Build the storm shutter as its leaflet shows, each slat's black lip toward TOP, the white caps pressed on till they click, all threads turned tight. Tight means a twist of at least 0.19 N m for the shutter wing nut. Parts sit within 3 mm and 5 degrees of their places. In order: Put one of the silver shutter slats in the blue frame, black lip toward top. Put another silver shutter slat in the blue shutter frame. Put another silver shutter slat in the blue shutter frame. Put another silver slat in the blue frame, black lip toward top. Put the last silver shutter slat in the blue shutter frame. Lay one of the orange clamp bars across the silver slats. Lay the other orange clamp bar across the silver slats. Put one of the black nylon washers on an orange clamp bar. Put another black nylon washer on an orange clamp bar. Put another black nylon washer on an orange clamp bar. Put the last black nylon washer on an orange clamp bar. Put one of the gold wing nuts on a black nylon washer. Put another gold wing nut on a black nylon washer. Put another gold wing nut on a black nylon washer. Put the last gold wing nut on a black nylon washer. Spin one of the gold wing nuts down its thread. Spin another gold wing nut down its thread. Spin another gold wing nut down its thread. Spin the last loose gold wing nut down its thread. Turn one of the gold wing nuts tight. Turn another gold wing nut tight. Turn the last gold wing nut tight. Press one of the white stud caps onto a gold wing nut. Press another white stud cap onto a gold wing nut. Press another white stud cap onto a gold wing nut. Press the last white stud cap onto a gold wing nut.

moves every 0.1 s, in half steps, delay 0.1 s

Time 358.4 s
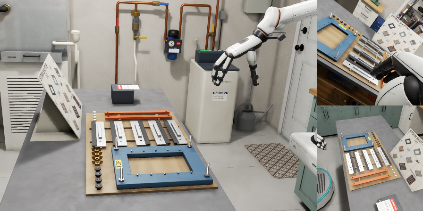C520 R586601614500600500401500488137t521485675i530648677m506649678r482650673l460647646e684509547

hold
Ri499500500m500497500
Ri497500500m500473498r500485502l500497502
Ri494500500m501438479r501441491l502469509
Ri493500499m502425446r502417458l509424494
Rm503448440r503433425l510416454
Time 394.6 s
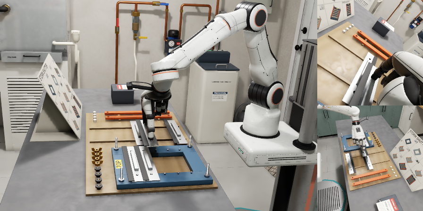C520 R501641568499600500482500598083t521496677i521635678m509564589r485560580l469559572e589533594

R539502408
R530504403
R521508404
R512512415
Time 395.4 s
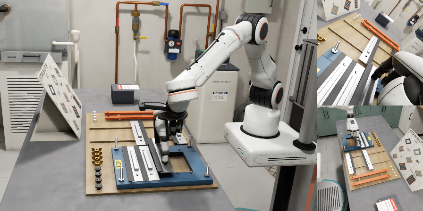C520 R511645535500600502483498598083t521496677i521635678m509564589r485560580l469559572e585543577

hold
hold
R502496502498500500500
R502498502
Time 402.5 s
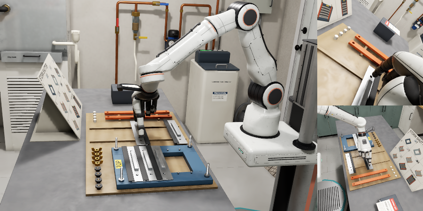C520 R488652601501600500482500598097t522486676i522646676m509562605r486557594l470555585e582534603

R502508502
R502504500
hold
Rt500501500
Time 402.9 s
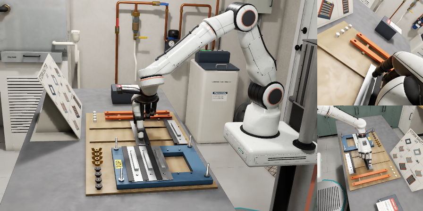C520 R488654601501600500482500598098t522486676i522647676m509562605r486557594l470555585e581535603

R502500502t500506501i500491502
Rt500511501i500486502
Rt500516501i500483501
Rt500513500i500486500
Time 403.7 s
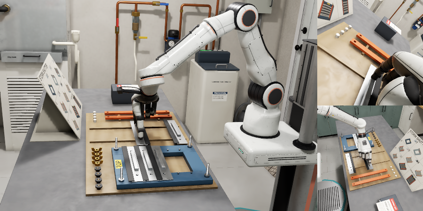C520 R488654601500600500482500598083t521494677i521635678m509562603r486557592l470556583e581534603

Rm500500495r500500496l501501496
Rm500500495r500500496
Rm500500496r500500496l501501497
Rm500500496r500501496l500501497
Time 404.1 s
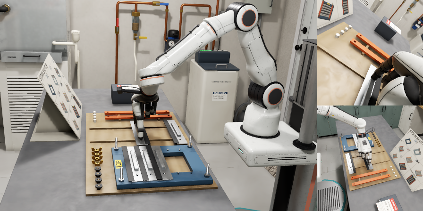C520 R488654601500600500482500598082t521495677i521634678m509562597r486557587l470557578e581534603

Rm500500496r499501496l500501497
R504504503m500500496r499501496l500501497
R504496501m500501496l500501497
R504486499498496500500r500502498l500501498
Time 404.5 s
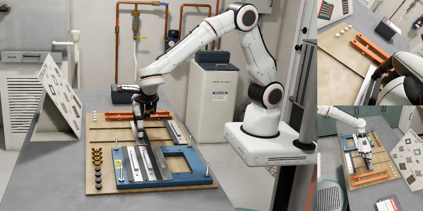C520 R488654601500600500482500598082t521495677i521634678m509562592r486558582l470558574e581534603

R507472491500484500500
R513462482500470500500m500502499r500502498
R521464469500456500500
R524472459500442500500
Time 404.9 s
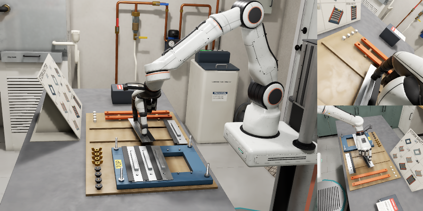C520 R490648597501600500466500594083t521495677i521634678m509564589r486560580l469559573e587532604

R526478455500436500500
R526478455500436500500
R526480455498436500500
R524482455498434500500
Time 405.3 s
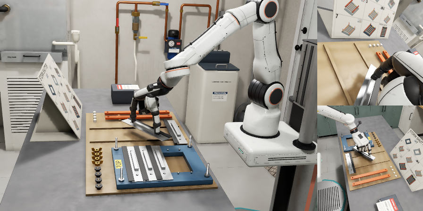C520 R496643586501600501422500562083t521495677i522634678m509564589r486560580l469559572e604525610

R524484455498434502500
R526486455496436501500
R526490455496436499500
R524492455498436500500
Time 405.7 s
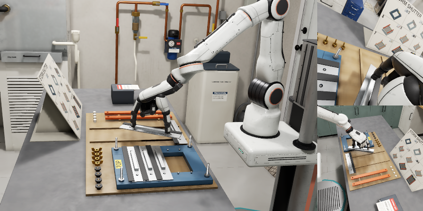C520 R501641577500600501403500523083t521495677i522634678m509564589r486560580l469559572e613524615

R521492463498446500500
R519494468496454499500
R516496472496458497500
R514498474496462497500
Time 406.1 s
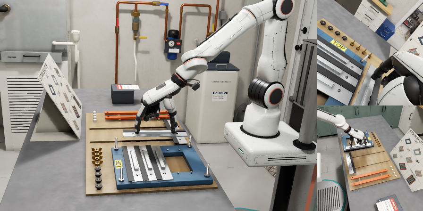C520 R505640568500600502401500483083t521495677i522634678m509564589r486560580l469559572e618523618

R511498475496466499500
R511498479496468499500
R513498478496468499500
R511498475496468499500
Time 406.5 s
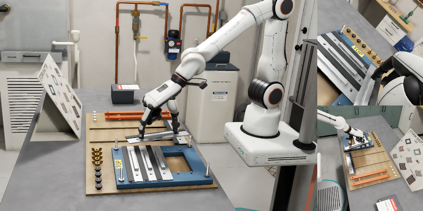C520 R508640562500600501411500455083t521495677i522634678m509564589r486560580l469559572e618523618

R511498475498468498500
R513498476498466498500
R513498476496464497500
R516498470496458499500
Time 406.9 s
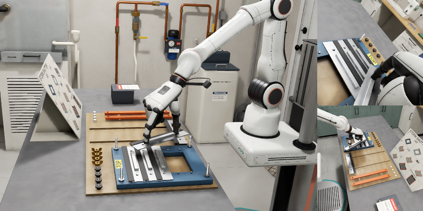C520 R511641557500600502426501433083t521495677i522634678m509564589r486560580l469559572e616524617

R517500464496452499500
R520500460496446497500
R522500457496440497500
R522502455496436497500t501521502r499501500
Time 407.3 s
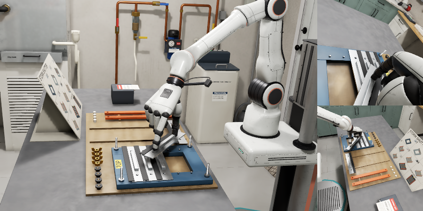C520 R515641550499600501453501412083t521495677i522634678m509564589r486560580l469559572e611524615

R524502455498436498500
R522504457499438496500
R522506461497444495500
R517510468497456495500
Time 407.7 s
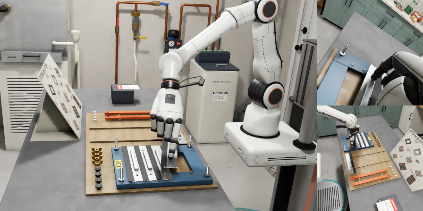C520 R520643539499600501505501400083t522495677i522634678m509564589r485561580l469559573e598527609

R511510481498474498500
R505506493498488498500
R502500498
hold
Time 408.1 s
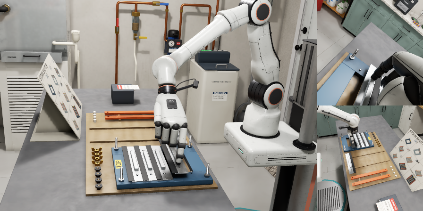C520 R522645536499600500518500402083t522495677i522634678m509564589r485561580l469559573e594529606

hold
hold
R500502500
R499506496
R499510496500498500500
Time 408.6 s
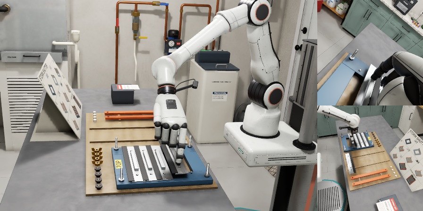C520 R522646536500600500517500402083t522495677i522634678m509564589r485561580l469559573e592529606

R498512498
R500510502
R504506503
R504504503
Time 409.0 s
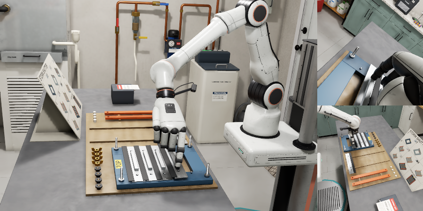C520 R521649535500600500518500402083t522495677i522634678m509564589r485561580l469559573e590530605

R502504502
R500502502
R498500502
hold
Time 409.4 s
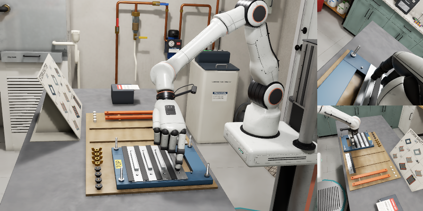C520 R521650535500600500518500402083t522495677i522634678m509564589r485561580l469559573e590530605

hold
R500496502
hold
hold
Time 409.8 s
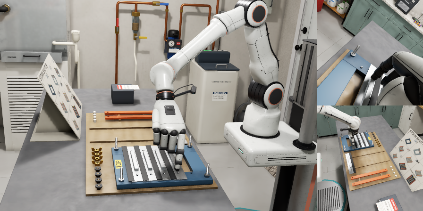C520 R521650535500600500518500402083t522495677i522634678m509564589r485561580l469559573e590530604

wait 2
R500498502t500510501i500489501
Rt499500500i500499500
Rt500499500i500501500
R502498502t500499500i500501500
Rt500499500i500502500
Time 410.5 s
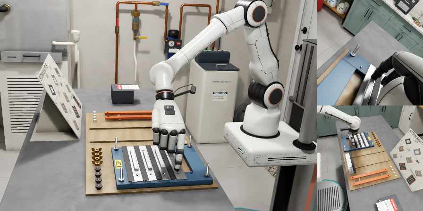C520 R520650535500600500518500402086t522493677i522636678m509564589r485561580l469559573e589530604

Rt500498500i500502500
Ri500502500
Ri500504500m500499504r500499502l500499502
Rt499500500m500499508r500498506l500500504
Rm500499508r500499505l500500504
R502494502t499496499i500507498m500499507r500500505l501498506
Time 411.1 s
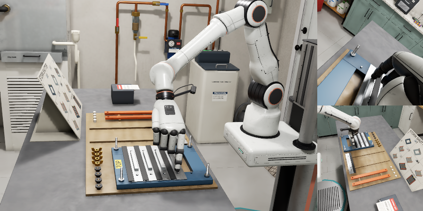C520 R521650535500600500518500402090t522491677i522641678m509563595r486559584l468559576e590530604

R501486504t500495499m500499507r500501505l501498504
R502476516m500499506r500500503
R505468539i500501500m500500504r500500503l500500502
R509466564l500500502
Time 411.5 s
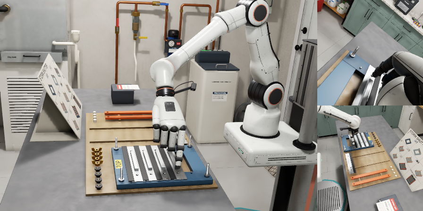C520 R521647537500600500518500402097t522486676i521647677m509562604r486559589l469557580e591530606

R510468586m500500501r500500502l501500502
R511474598r500499502
R512482603l501499501
R511488607l500499501
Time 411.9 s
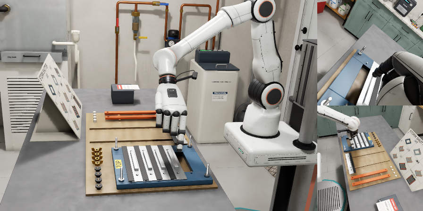C520 R523640559499600499518499402097t522486676i521647677m509562605r486559592l470557583e601526614

R511492607r500499501l500499501
R511498607r500499501l501499501
R511504607r500499501
R511508607
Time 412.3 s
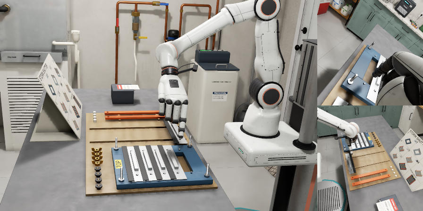C520 R525639582499600498518498402097t522486676i521647677m509562605r486557593l470555584e606525619

R511508607
R511512598
R508518586
R506518559
